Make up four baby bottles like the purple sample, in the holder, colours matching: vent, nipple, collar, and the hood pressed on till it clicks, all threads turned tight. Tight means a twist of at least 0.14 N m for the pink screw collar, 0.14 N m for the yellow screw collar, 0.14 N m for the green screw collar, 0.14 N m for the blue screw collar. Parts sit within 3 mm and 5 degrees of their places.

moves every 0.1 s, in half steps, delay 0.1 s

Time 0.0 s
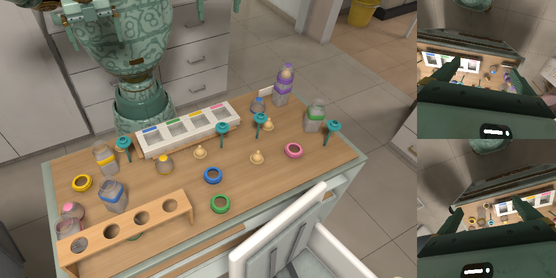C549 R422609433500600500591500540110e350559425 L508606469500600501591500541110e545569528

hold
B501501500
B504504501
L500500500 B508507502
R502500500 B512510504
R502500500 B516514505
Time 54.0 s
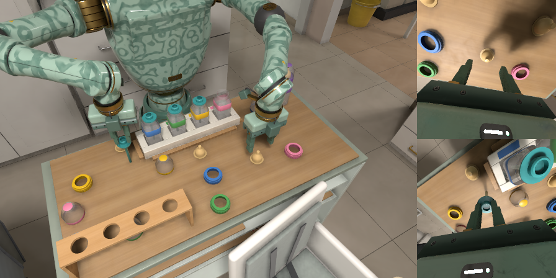C549 R439654381500600500598500521022e370591402 L538663384500600500589500545061e545602456

L500520502500500500473
L501532504
L499538504
L500532502
L500524500
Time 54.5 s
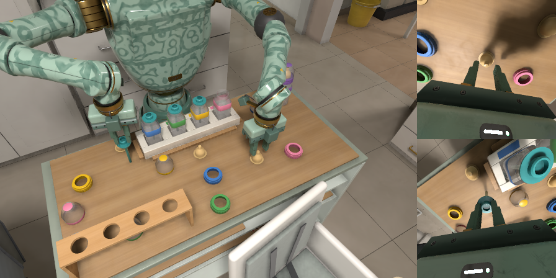C549 R439654381500600500598500521022e370591402 L538670385500600500589500545034e545606456

L500512500
hold
hold
L498498502498498500475
hold
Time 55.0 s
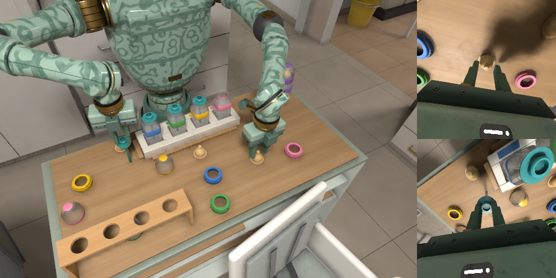C549 R439654381500600500598500521022e370591402 L538672384500600500589500545034e544608456

L500498502500500500500
L500498500500502500497
hold
L500500502500500500500
hold
hold
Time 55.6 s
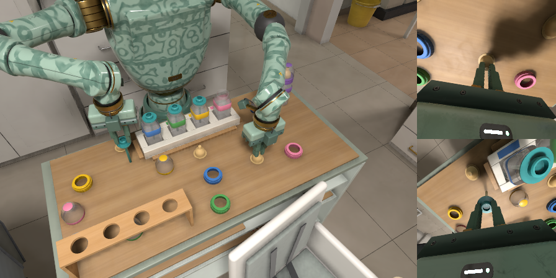C549 R439654381500600500598500521022e370591402 L538672385500600500589500545010e545608456

L496486503
L489470508
L469452521
L449442538
L434432550
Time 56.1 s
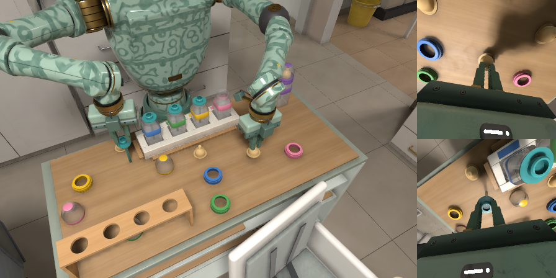C549 R439654381500600500598500521022e370591402 L534665388500600499589500545010e548604458

L427428555e519436517
L423428558
L421426558
L421426558
L423428556
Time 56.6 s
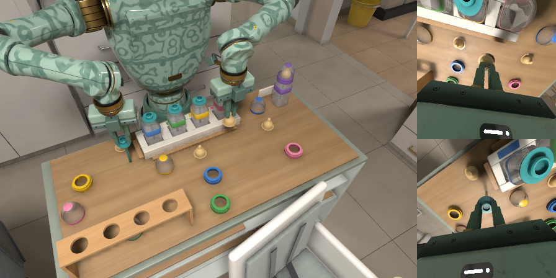C549 R439654381500600500598500521022e370591402 L514646402500600499589500546010e553587463

L423428556
L425432555
L438458545
L453486535
L473508520
